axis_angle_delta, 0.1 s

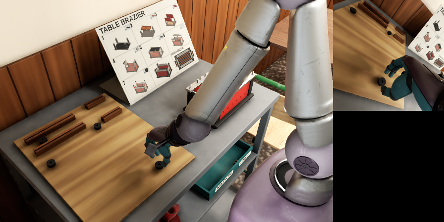R 402 130 55, 0 0 -100, 99 -12 0, 31, tips 15 24 124, 24 70 125, 6 69 125, -10 40 66, -22 39 59. Base. Camera -28 526 738, 54 -53 -65, -71 -71 0

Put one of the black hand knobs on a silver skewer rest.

position: 0.1 -0.1 -2.4; rotation: 0.19 -0.53 -0.83 0.1; gripper: 2.5; thumb: 0.0 0.4 0.0; index: 0.0 -0.4 0.0; middle: 0.0 -0.4 0.0; ring: 0.0 0.0 0.0; little: 0.0 0.0 0.0
